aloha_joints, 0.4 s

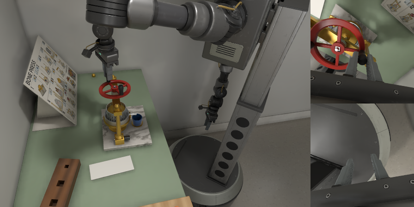R joints 5 7 -116 25 6 -5 -93, 82 -174 397, 3 24 -97, 47 -86 -19, 40. L joints 120 57 -129 119 -71 7 -148, 436 404 1025, 1 1 -100, 90 -43 0, 19. Torso joints 798. Base. Camera -90 1000 1572, 34 -67 -66, -87 -49 6
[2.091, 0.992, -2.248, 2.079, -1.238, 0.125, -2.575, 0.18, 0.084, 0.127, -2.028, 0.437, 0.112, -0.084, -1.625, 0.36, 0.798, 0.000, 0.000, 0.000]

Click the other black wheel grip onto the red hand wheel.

[2.089, 0.992, -2.244, 2.076, -1.242, 0.134, -2.576, 0.00, 0.087, 0.134, -2.029, 0.455, 0.112, -0.094, -1.626, 0.36, 0.798, 0.000, 0.000, 0.000]
